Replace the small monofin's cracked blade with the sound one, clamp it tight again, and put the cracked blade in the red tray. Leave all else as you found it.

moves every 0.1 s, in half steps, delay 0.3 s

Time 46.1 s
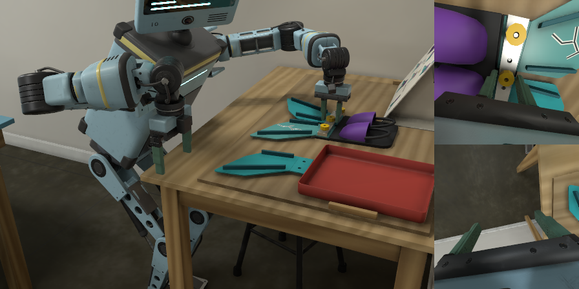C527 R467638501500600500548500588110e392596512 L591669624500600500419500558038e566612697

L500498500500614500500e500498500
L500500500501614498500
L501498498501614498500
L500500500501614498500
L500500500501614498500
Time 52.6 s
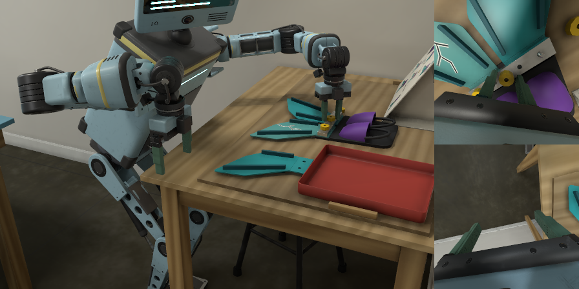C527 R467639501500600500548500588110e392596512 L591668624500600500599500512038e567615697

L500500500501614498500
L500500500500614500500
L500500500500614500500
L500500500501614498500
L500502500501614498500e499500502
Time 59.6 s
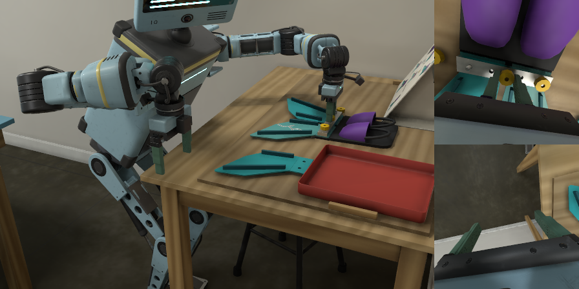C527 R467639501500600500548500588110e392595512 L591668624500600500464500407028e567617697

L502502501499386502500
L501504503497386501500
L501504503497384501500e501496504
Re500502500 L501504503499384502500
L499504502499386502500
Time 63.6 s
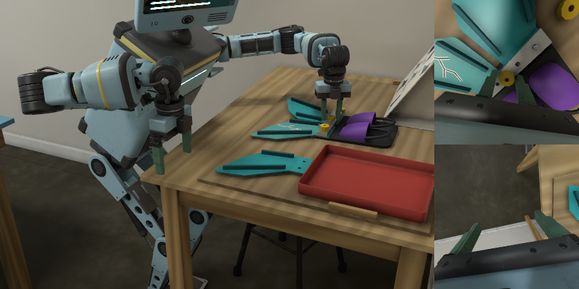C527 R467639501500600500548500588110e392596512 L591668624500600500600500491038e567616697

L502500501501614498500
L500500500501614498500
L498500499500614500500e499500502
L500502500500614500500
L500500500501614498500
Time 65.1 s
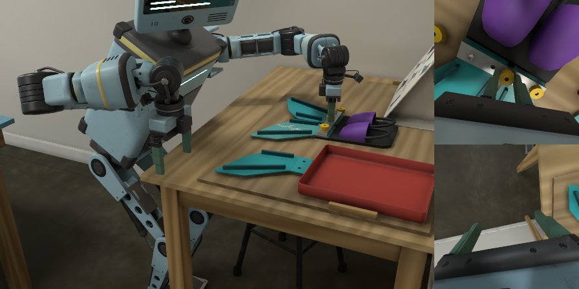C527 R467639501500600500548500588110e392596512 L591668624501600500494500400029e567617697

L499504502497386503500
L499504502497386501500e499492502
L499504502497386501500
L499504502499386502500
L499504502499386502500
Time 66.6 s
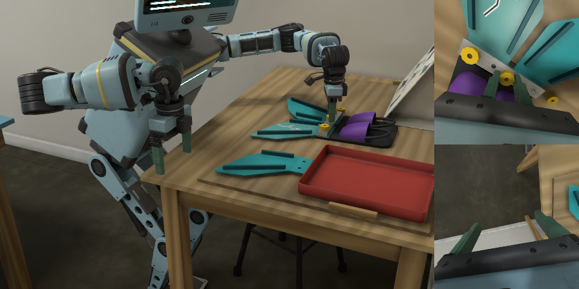C527 R467639501500600500548500588110e392596512 L591668624501600500500500600029e567614697

L499504502497386503500
L500504500499388502500
L498500499499416502500
L498496499499462502500
L500488500500490500500
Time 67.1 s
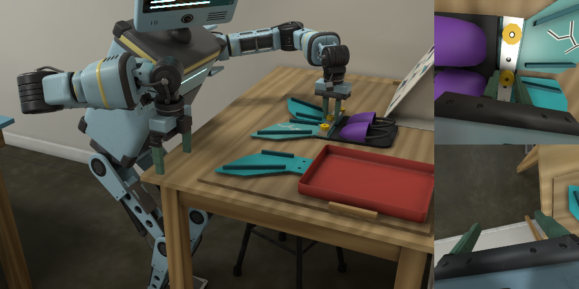C527 R467639501500600500548500588110e392596512 L591668624500600499412501548029e566613697

L500482500
Re499500502 L500486500e498486499
L500494500
L500498500
hold
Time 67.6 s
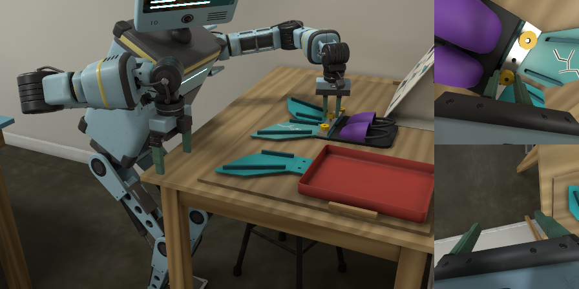C527 R467639501500600500548500588110e392596512 L591665624500600500402500522029e566611697

hold
L506490508500522500500
L514472522500556500500
L523470539500580500500
L530484554501592498500
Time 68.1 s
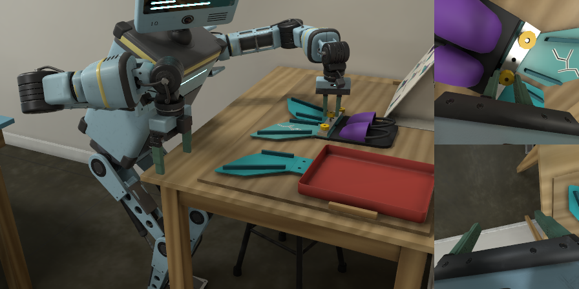C527 R467639501500600500548500588110e392596512 L591665624500600500403500524029e566610697

L535498560501596498500
L537502561501596498500
L539500560501596498500
L543500554503596499500e493502527
L547502548503594499500e498500512
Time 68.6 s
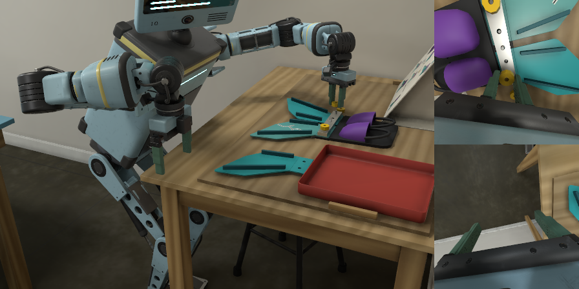C527 R467639501500600500548500588110e392596512 L598660636500600499448501585029e566611705

L553500530501592498500e502502494
L560498516499590497500
L561510508501590498500
L559516501501590498500
L551528500501590498500
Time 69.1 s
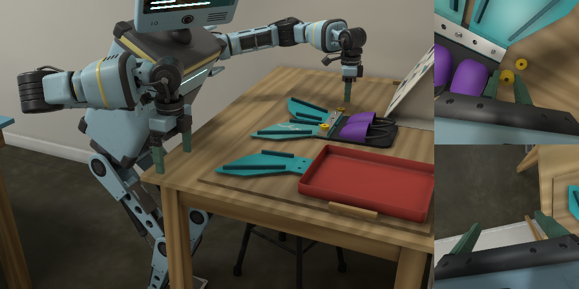C527 R467639501500600500548500588110e392595512 L612660648500600499532501595029e565612710

L530546499501590498500
L513558500501586498500
L502552501501560498500
L500534500499530497500
L500516500500512500500
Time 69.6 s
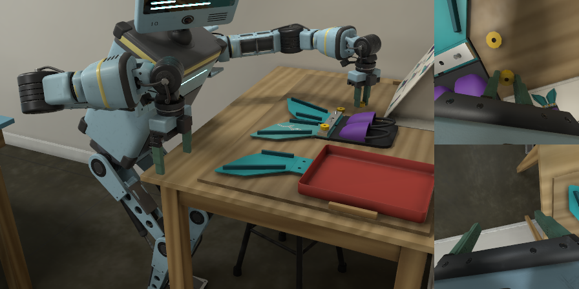C527 R467639501500600500548500588110e392596512 L624668648499600500592501539029e567616700

L500504500500504500500
hold
L500500500
L500500500500500500517
hold
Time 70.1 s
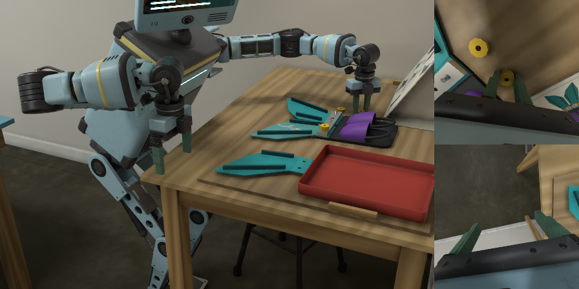C527 R467639501500600500548500588110e392596512 L624674648500600500598500518029e567620701

hold
hold
L500494500500506500500
L500468500500530500500
L497442497500558500500
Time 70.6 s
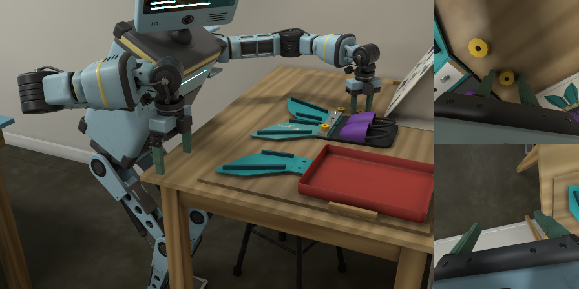C527 R467639501500600500548500588110e392596512 L624674648500600500598500518046e567620701

L486430485500580500500
L473434472500594500500
Re500500500 L456456456501598498500e498474493
L443482443501600498500e498482493
L439496437500600500500e501492485
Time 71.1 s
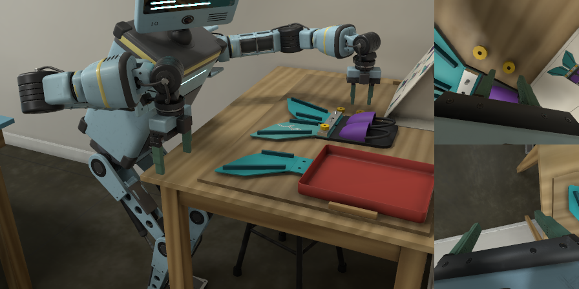C527 R467639501500600500548500588110e392596512 L622662646500600499596500471046e567616700

L438500435500600500500e503500480
L438500435500600500500
L439500437501600498500
L438500435501598498500
L438500435500598500500
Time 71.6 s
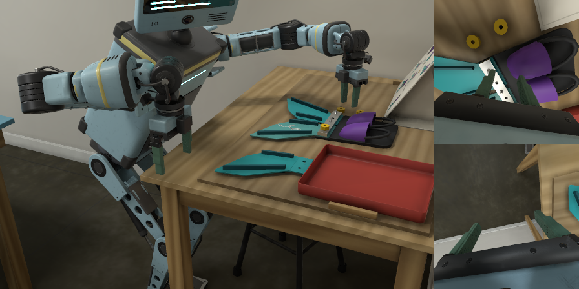C527 R467639501500600500548500588110e392596512 L606658631500600499533499406046e566612697

L439500437502598501500
L442500440500594500500
L450500447500582500500
L461500459500564500500
L478500478500534500500
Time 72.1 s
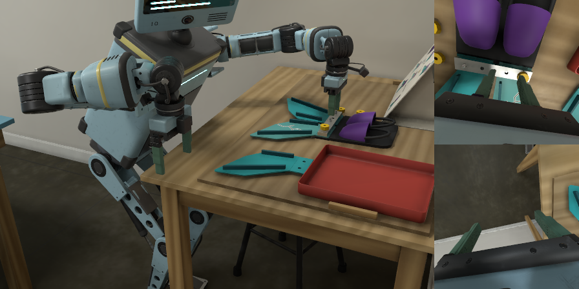C527 R467639501500600500548500588110e392596512 L589658614500600500444500417046e566613688

L494500494500510500500
hold
hold
L502526501500500500500
L502552501500502500500
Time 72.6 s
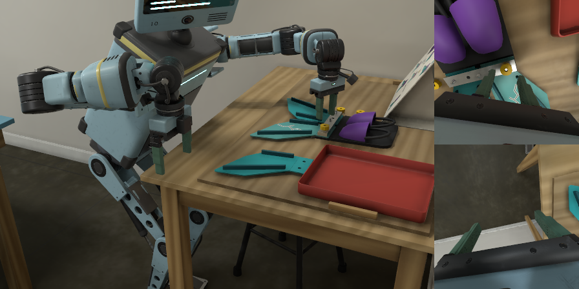C527 R467639501500600500548500588110e392596512 L582658607500600500417500444046e566613682

L502554501e502522507
L500536500e501512504
L500518500e500506500
Le499500502
hold
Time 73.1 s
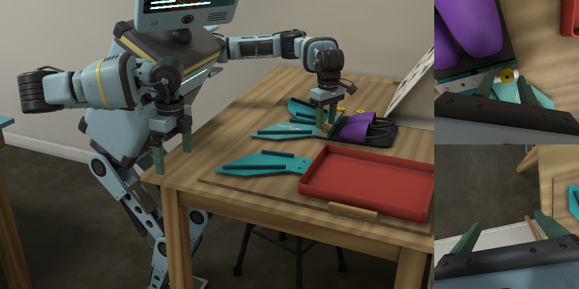C527 R467638501500600500548500588110e392596512 L582667607500600500417500445046e566617682

L500500500500500500460
L500500500500500500460
L498500499500500500460
hold
hold
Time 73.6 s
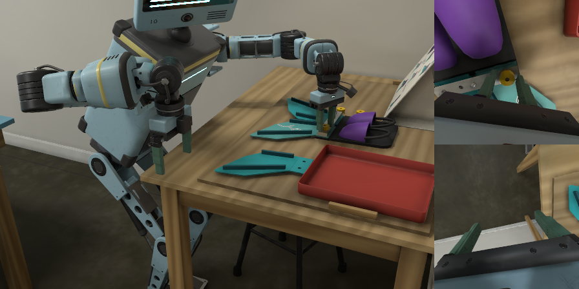C527 R467639501500600500548500588110e392595512 L582668607500600500417500445033e566617683

hold
L502500501500454500500
L502500501500406500500
L502500501499386502500
L500502500499386502500
L500502500499386502500
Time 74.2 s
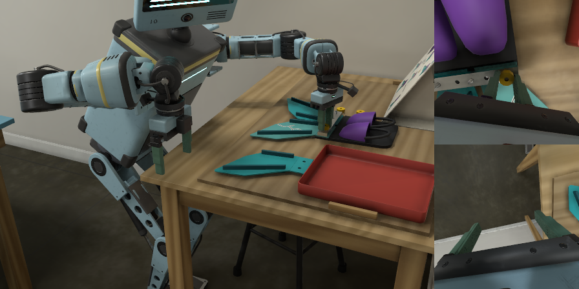C527 R467639501500600500548500588110e392595512 L582668607500600500432500427027e566617683

L500502500499386502500
L500502500497386501500
L500502500497386503500e501496504
L500502500497386503500
L501502498497386501500
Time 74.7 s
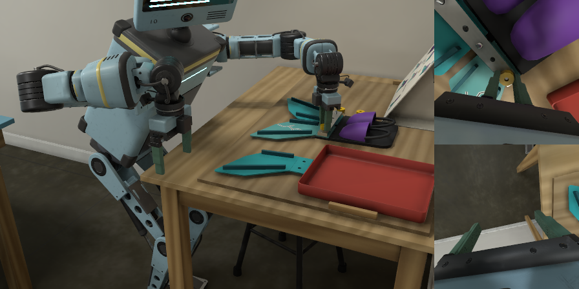C527 R467639501500600500548500588110e392595512 L582668607501600501531500405027e566617682

L501504498497386501500
L501504498497384501500
L501504498497384501500
L503504499499386502500e499492504
L503504499499386502500
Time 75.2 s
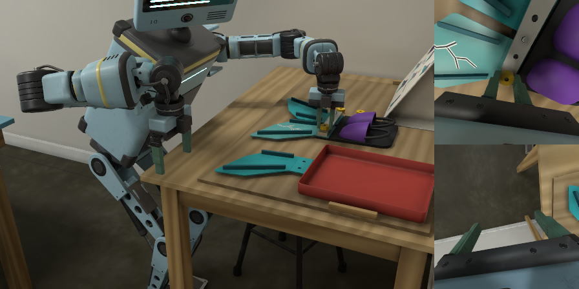C527 R467639501500600500548500588110e392595512 L582668607500600500598500481027e566616682

L503504499499386502500
L503504499499386502500
L503504499499386502500
L503504499497386501500
L503504499497386501500
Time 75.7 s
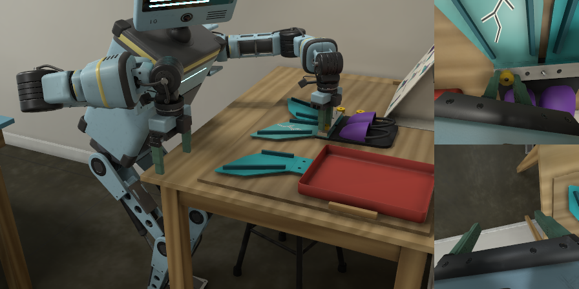C527 R467639501500600500548500588110e392595512 L582668607500600500564500577027e566615682

L503504499497386501500e500494500
L503504499497386501500
L503504499497384501500
L502504501497384501500
L502504501496392501511
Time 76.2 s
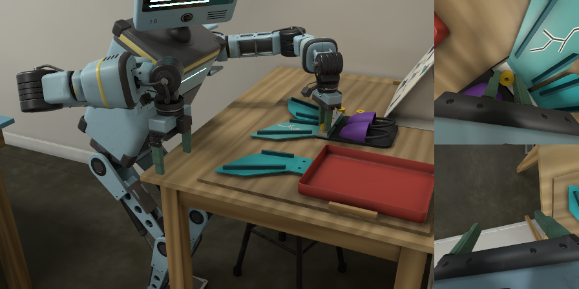C527 R467639501500600500548500588110e392595512 L582668607501600501464499593027e566614682

L502504501496462501500
L502502501498552499500
L501498498500602500500
L499498497500614500500e499500502
L500498500499614497500
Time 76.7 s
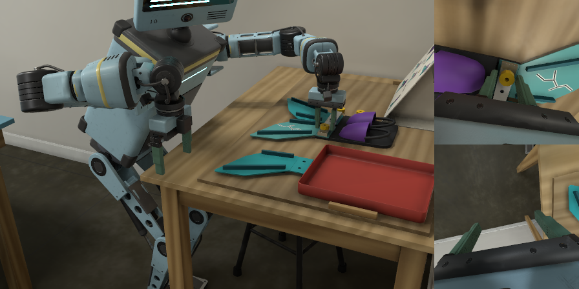C527 R467639501500600500548500588110e392595512 L582669607500600500413500550038e566614682

L501496503499614497500
L500496500501614498500
L500500500501614498500
L499500497501616498500
L500500500500614500500e499500502
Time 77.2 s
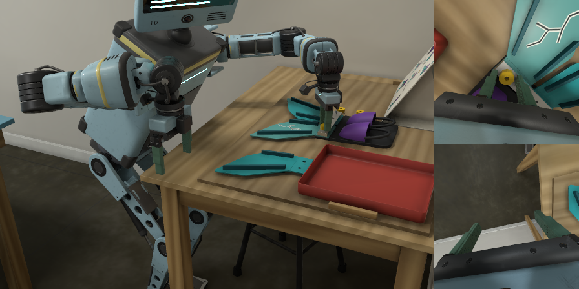C527 R467639501500600500548500588110e392595512 L582668607500600500501500600038e566614683

L500500500500614500500
L500502500501614498500
L500502500501614498500
L500500500501614498500
L500500500501614498500
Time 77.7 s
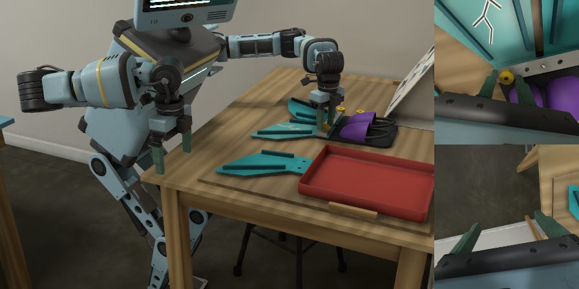C527 R467639501500600500548500588110e392595512 L582668607500600500588500547038e566615683

L500500500500614500500e499498502
L500500500500614500500
L500500500501614498500
L500500500501614498500
L500500500500614500500
